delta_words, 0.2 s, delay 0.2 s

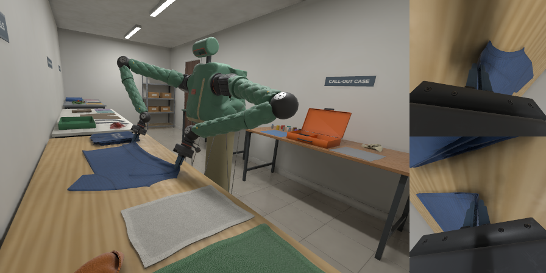R -539 424 1461, -35 88 -31, 67 47 58, 6. L -132 425 995, -35 89 -31, -66 -47 -59, 5. Base. Camera 1264, 1 24 97, 100 -6 0

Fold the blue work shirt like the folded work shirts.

R right 9 down 7 away 7 tipaway 0 L right 9 down 10 away 7 tipaway 0 open 2 B500500499
